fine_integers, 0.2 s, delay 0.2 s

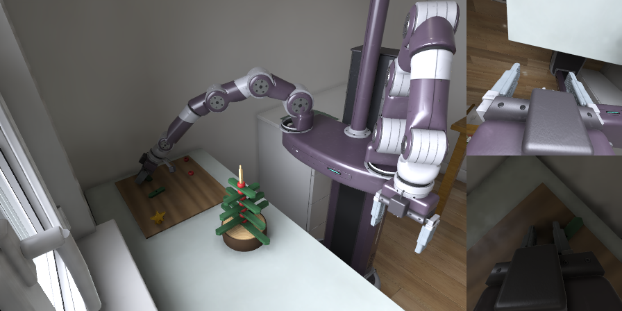R 606 -558 810, 54 -37 -76, -56 -83 0, 35. L 282 346 1006, 0 0 -100, 0 -100 0, 94. Base. Camera 842 544 1529, -47 -71 -52, -81 58 -6
60633,-55821,81044,26451,-8066,9857,3530,28202,34589,100557,-31382,-6,-9,9400,0,0,0

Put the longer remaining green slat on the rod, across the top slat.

54916,-55032,80863,26194,-8636,9657,3542,28204,34580,100570,-31388,-6,-19,9400,3,20,-2
